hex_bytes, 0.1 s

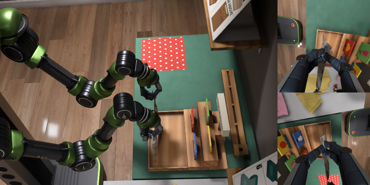R -52 1188 651, 9 100 4, -99 9 7, 0, tips 0 -4 147, 12 5 147, -12 5 147. L -51 1187 839, 9 100 -4, 100 -9 4, 0, tips 0 6 146, 12 -5 147, -12 -5 147. Base. Camera 1433, -7 81 58, 100 9 0

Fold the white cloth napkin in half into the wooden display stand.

8027CC8447FE7FF7F1FFF80080080080080080080080080080381F844800800800FFF800800800800800800800800800800800800
